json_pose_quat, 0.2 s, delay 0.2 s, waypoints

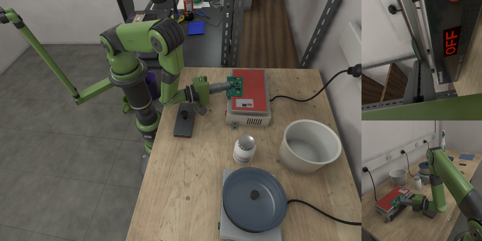R 345 264 82, 42 91 0, 0 0 -100, 1. Camera 713 -139 616, -54 25 -80, 57 81 -12
{"arm": {"position": [0.345, 0.264, 0.082], "rotation": [0.691, -0.690, 0.154, -0.153], "gripper": 0.001}}

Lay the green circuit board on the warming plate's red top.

{"arm": {"position": [0.345, 0.263, 0.083], "rotation": [0.691, -0.690, 0.155, -0.152], "gripper": 0.011}}
